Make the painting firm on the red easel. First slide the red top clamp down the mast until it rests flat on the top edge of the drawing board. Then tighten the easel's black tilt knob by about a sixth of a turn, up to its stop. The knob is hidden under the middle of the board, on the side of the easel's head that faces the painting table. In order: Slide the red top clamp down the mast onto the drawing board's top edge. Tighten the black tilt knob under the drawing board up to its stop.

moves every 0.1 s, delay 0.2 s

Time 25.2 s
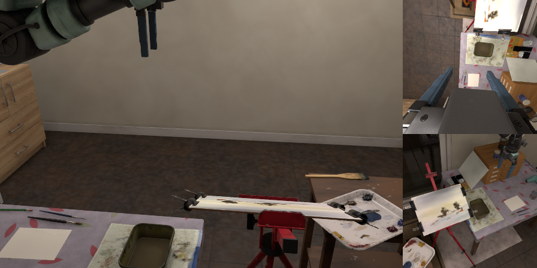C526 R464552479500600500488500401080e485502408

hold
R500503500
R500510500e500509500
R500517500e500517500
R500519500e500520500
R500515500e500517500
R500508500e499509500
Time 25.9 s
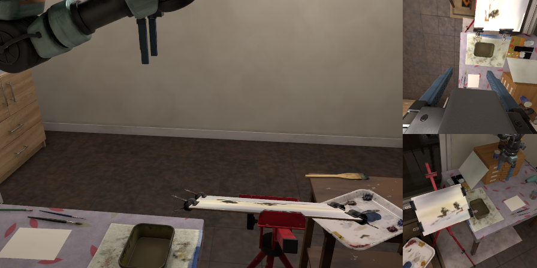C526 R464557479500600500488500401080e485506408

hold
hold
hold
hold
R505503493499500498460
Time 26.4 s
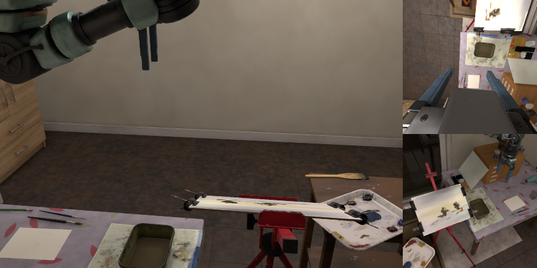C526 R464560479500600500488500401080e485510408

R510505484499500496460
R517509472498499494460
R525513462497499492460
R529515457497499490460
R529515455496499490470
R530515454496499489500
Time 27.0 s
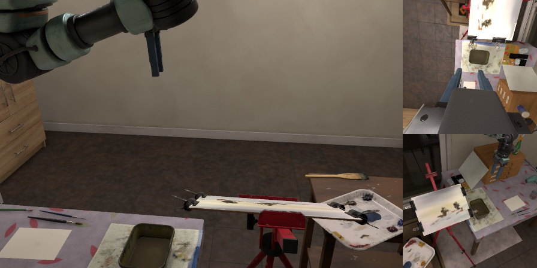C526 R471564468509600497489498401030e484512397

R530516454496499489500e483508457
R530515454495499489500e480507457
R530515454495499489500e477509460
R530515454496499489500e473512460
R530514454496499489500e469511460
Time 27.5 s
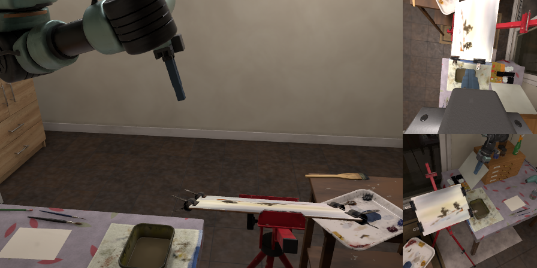C526 R488573442529595491490493401000e476517373

R530514455496499489500e468511466
R530515455496499489500e465512467
R530514455496499488500e463513470
R530513454496499488500e463512476
R529514454496499489500e463511479
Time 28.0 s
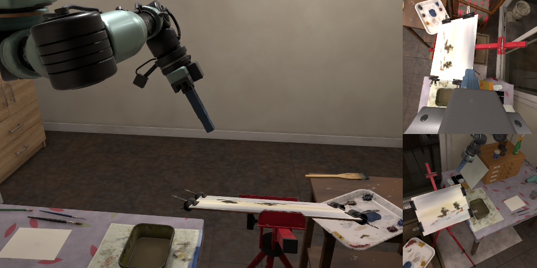C526 R504581417548586485490488401000e459524353

R530514454496499489500e464512481
R530514455496499489500e468514486
R530514455496499489500e470515488
R529514457497499489500e475518492
R527516461497499490500e482518494
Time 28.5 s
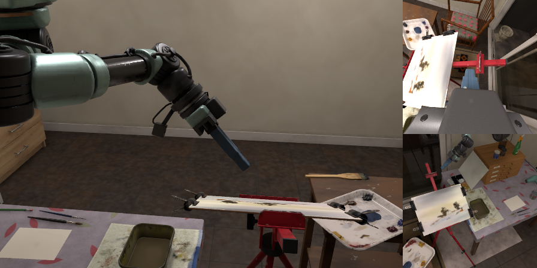C526 R521589391565573480489483402000e439531341

R522522473497499493500
R517525488498499495500
R512525505
R507523518
R504521528
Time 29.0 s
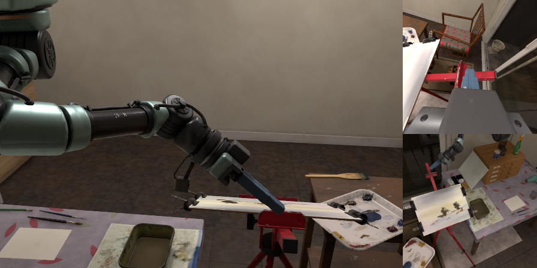C526 R534600374576561478488479403000e431542339

R504524536e527523514
R505526540e529523517
R505526540e528524519
R504525539e527523520
R504524536e524521521
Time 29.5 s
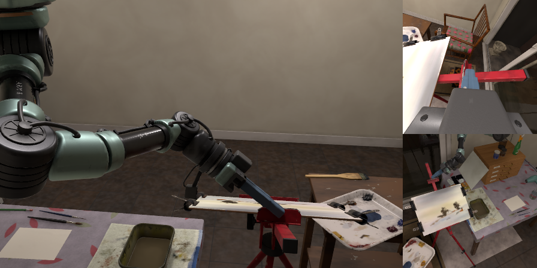C526 R537611388577559477488478403000e443555345

R503520531e519517519
R503517524e514513515
R502512517e509508510
R502512516
hold
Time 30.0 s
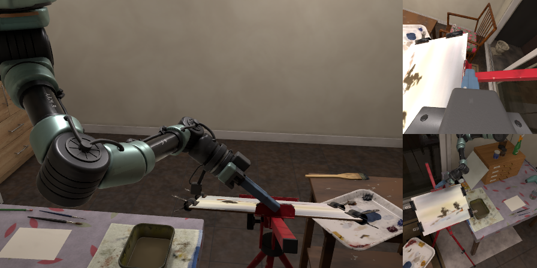C526 R539620403577558475486478404000e454565355

hold
R499508511
R495503505503496502530
R487497498501494500500
R476492492499492498500
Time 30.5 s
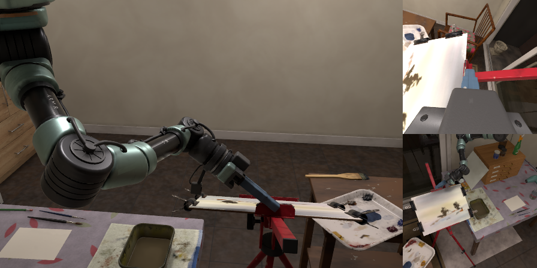C526 R539620403577558474485477404000e454566355

R467493496497489495500e469485478
R465495496495487492500
R472498492493487490500
R478503491493487489500
R485507492494488488500
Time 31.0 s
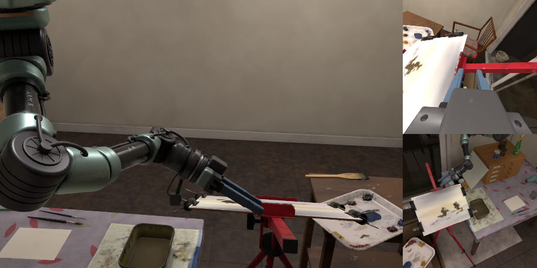C526 R527616399586549484498472404030e440560346

R491511493494488488500
R494514495494488487500
R496514495494488487500e467521504
R496515495494488487500e455533511
R496517495494488486500e459535516
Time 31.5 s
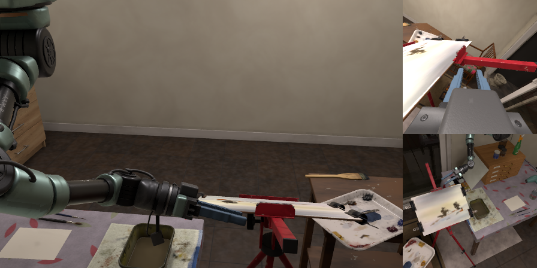C526 R519621394596527501512459409030e424561342

R499521499492488487500e479532518
R503527503491489488500e501528517
R507532508490490488500e520527517
R509534513489491488500e531527519
R508532521488495490500e526528524
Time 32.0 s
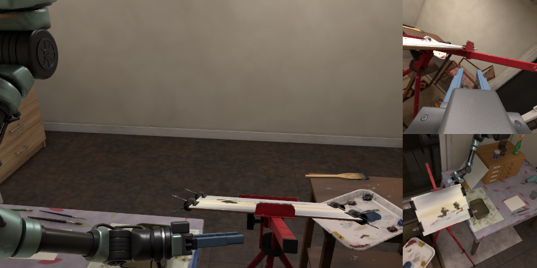C526 R518633393598505520519444419030e410579350

R505530529487500493500e515530530
R503528537486505496500e503532535
R503524543486508497500e496533541
R502520545487511498500
R501516545488513499500
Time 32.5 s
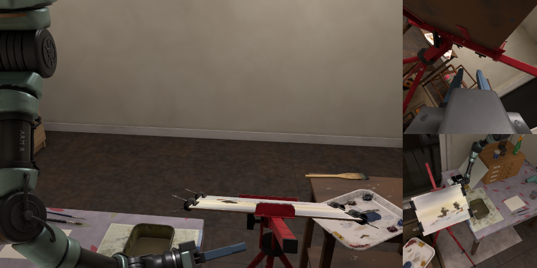C526 R522650407596495526513424436030e420595365

R500511543491514500500
R500507539494515500500
R500504529496512500500
R500502518498507501500e506505522
R500501508499503501500e505501508
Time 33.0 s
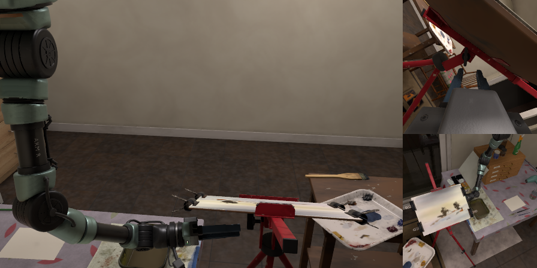C526 R522658431600495502497413451030e418609392

Re502501502
hold
R500500500
R501500500500500500500
R507500498
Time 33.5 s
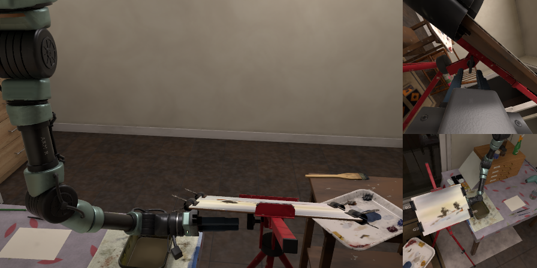C526 R522658436600496495494412453030e419611398

R515499497e508500504
R518499497e509500506
R517499498501500500500e505501508
R510500498
hold
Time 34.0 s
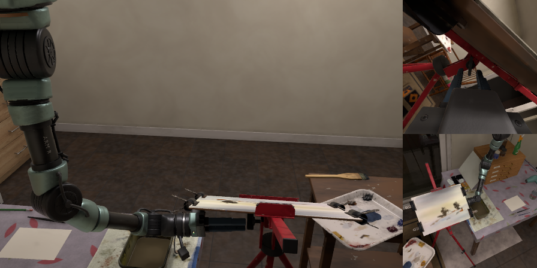C526 R528658435600496495494412453030e422611400

hold
R500499500500500500470
hold
R500500500
hold
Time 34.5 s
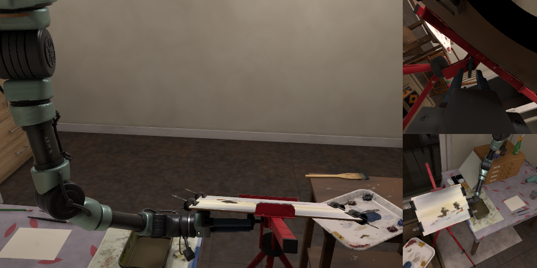C526 R530658434600496495494412452023e422611402

hold
R500500500504500499500
R500501500508500499500
R500501501513500498500
R500501501517500498500
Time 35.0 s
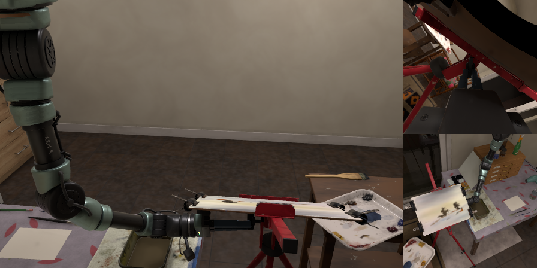C526 R530658434600496495494415449008e422611402

R500501501518500498500
R500501501518500498500
R500501501519500498500
R500501502519500498500
R500501502519500498500e498501513
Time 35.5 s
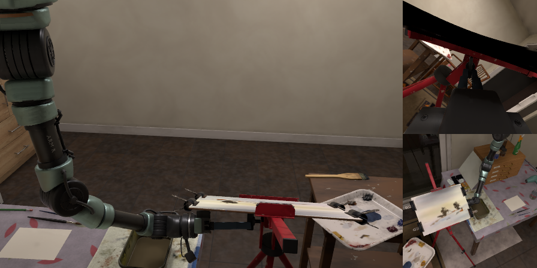C526 R530659435600494494491435425008e423611405

R500501502519500498500
R500501502519500498500
R500501502519501498500
R500500502518501498500
R500500502518500498500
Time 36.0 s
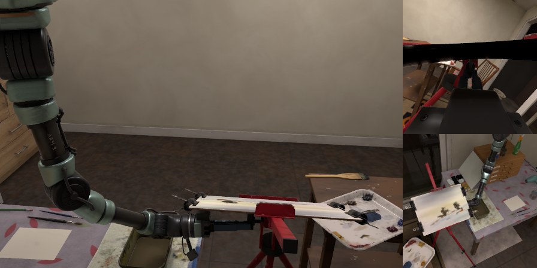C526 R531659436599492491489466407008e423612411

R500500502519500498500
R500500502519500498500
R500500502516501498500
R500500501512501498500
R500500501508500499500
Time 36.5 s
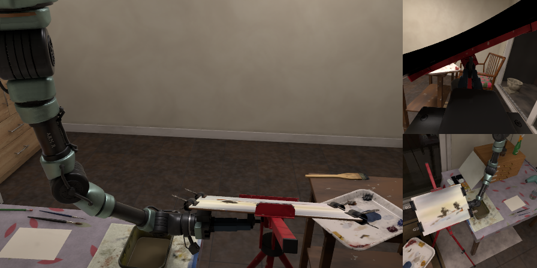C526 R531660437599491488488499401008e421612418

hold
hold
R500500500500501500500
R500500500498501500522
R500500500498500501500
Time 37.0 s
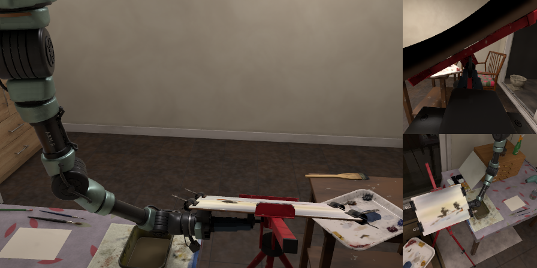C526 R531660437599491488488505401009e421611421

hold
hold
R499500500
R495500500e502502488
R493498500499500499500e507501476
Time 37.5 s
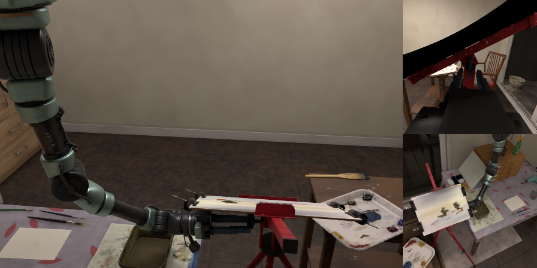C526 R531660437599492488488502401031e421612420

R491496498497499499500e513500465
R488499493496499500500e512498463
R487500486494497501500e507495462
R489498476490494501500
R491496466488492501500
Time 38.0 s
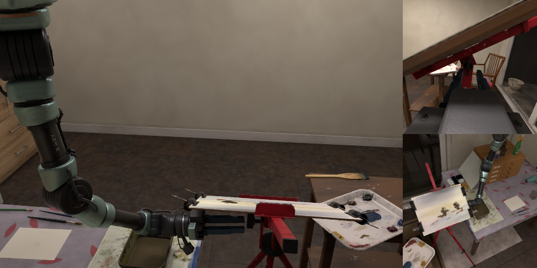C526 R526659435599490490490498401031e425611406

R492494461487490500500
R494492460488489500540e500479449
R495490461489488499540e485482460
R495490462491489499540e477484469
R494488461492490499527e482482470
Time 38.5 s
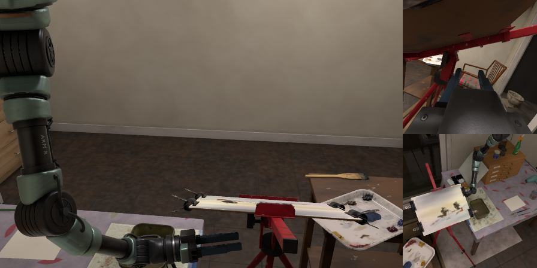C526 R521656415599491510508475403046e426603378

R494487463493490499500e491479471
R495489473495492499500e497482479
R497493483498495499500e500489488
R499496492499498499500e501496495
hold
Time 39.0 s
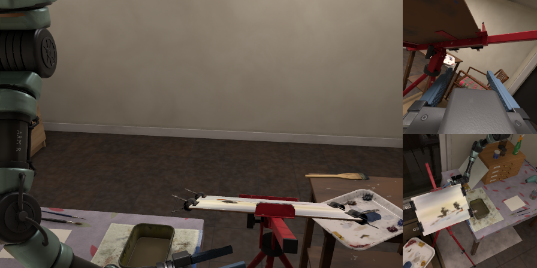C526 R518650397596492528523463410080e419593362

hold
hold
hold
hold
hold
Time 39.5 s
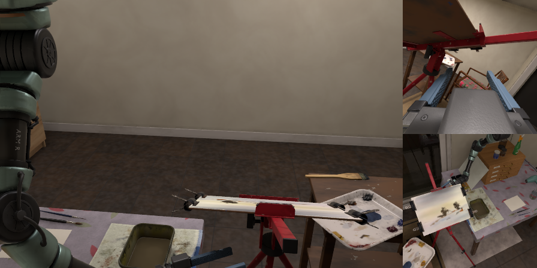C526 R518649396595492529524462411080e419591361

hold
hold
hold
hold
hold
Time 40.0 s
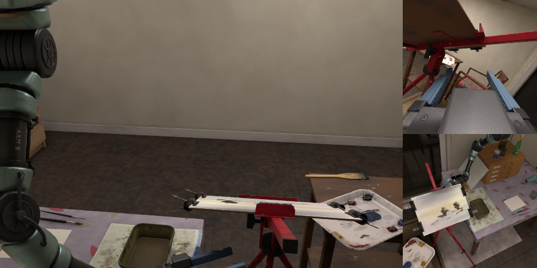C526 R518649396595492529524462411080e419592361

done
